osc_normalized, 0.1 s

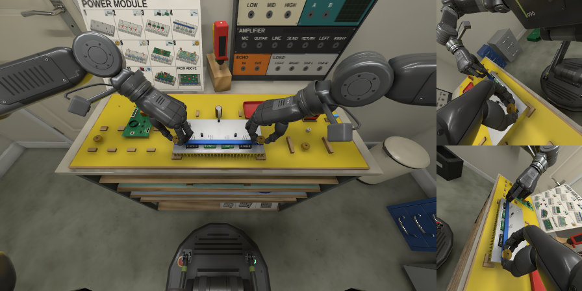R 416 -122 76, 0 0 -100, 32 95 0, 17, tips 15 30 124, 24 61 126, 7 64 125, -10 41 57, -21 41 52. L 417 120 76, 0 -1 -100, 32 95 -1, 17, tips 16 -31 124, 24 -62 125, 6 -64 126, -9 -41 57, -21 -41 52. Base. Head 0 45. Camera 179 0 411, 54 0 -84, 0 -100 0

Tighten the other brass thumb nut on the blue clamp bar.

[0.000, 0.001, 0.002, -0.002, -0.001, -0.156, 0.96, 0.000, 0.000, 0.000, 0.004, -0.003, -0.007, 0.000, 0.000, 0.000, 0.000, 0.000, 0.000, 0.000, 0.000, 0.000, 0.004, 0.003, -0.001, 0.002, 0.001, -0.163, 0.96, -0.006, -0.005, 0.000, 0.000, 0.000, 0.000, 0.000, 0.000, 0.000, -0.006, -0.004, -0.005, 0.000, 0.000, 0.000, 0.000, 0.000, 0.000, 0.000, 0.000]
